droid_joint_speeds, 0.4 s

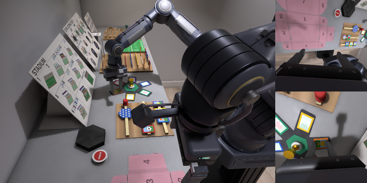R joints 22 49 36 85 -53 66 -82, 540 -213 19, 0 0 -100, 91 41 0, 36. L joints 20 5 0 84 -5 89 -21, 383 371 254, 0 -26 -97, 0 -97 26, 110. Torso joints 443. Base. Camera 491 612 567, -6 -82 -57, -100 7 1

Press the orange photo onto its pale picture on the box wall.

[0.00, 0.04, -0.02, -0.01, -0.02, -0.03, 0.00, 0.67, 0.00, 0.01, 0.00, -0.01, 0.00, 0.00, 0.00, 0.00, -0.001, 0.000, 0.000, 0.000]
